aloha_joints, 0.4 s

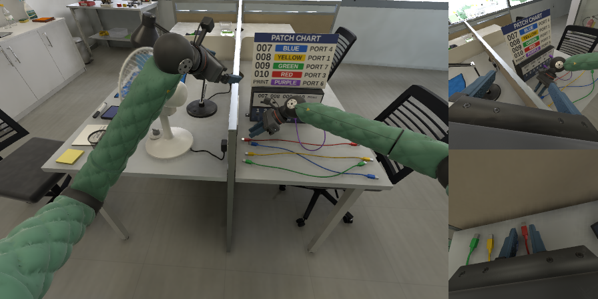R joints 64 47 -75 89 -68 53 -58, 855 -159 49, 8 75 -66, 99 -11 0, 26. L joints 50 19 -35 122 -145 80 -1, 774 -32 375, 72 -56 -42, -70 -62 -36, 110. Torso joints 612. Base. Camera 146 -6 626, 72 -3 -69, -4 -100 0
[0.867, 0.338, -0.604, 2.136, -2.524, 1.388, -0.010, 1.00, 1.110, 0.814, -1.302, 1.558, -1.187, 0.921, -1.020, 0.23, 0.612, 0.000, 0.000, 0.000]

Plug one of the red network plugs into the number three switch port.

[0.867, 0.337, -0.604, 2.136, -2.524, 1.389, -0.010, 1.00, 1.085, 0.785, -1.307, 1.527, -1.196, 0.902, -1.041, 0.18, 0.612, 0.000, 0.000, 0.000]
